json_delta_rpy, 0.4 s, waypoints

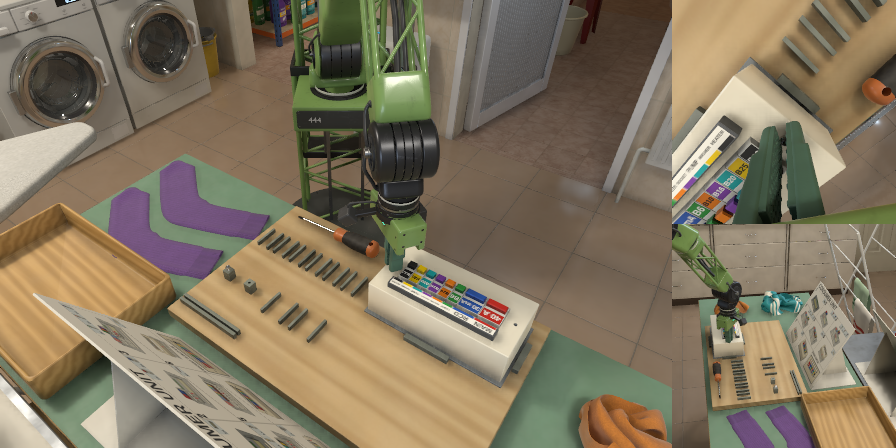R 833 122 91, 0 0 -100, -93 -37 0, 7. Base. Camera 1437 63 720, -75 -5 -66, -4 100 -3

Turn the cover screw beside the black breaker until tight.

{"arm": {"position": {"x": -2.8, "y": 0.0, "z": -0.9}, "rotation": {"roll": 0.0, "pitch": -0.1, "yaw": -38.4}, "grip": 0.00}, "base": {"forward": 0.1, "left": 0.1, "turn_left": 0.0}}
